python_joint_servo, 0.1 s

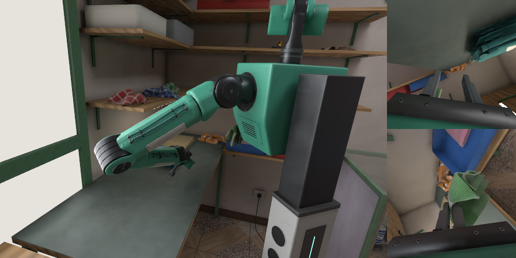R joints 17 23 -30 125 0 -82 -55, 588 -166 1027, 80 4 -60, -60 -4 -80, 8. L joints -8 63 -41 125 -18 -21 28, 439 235 892, 74 -47 -48, 67 55 50, 46. Torso joints 750. Base. Camera -585 594 1387, 90 -34 -28, -34 -94 5
right.servo_j([0.299, 0.402, -0.528, 2.185, 0.006, -1.431, -0.961])
right.gripper.move(0.008)
left.servo_j([-0.132, 1.101, -0.714, 2.184, -0.307, -0.374, 0.494])
left.gripper.move(0.046)
torso.move(0.750)
base.move(0.000, 0.000, 0.000)

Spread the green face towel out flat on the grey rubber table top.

right.servo_j([0.308, 0.301, -0.608, 2.213, -0.107, -1.608, -0.910])
right.gripper.move(0.006)
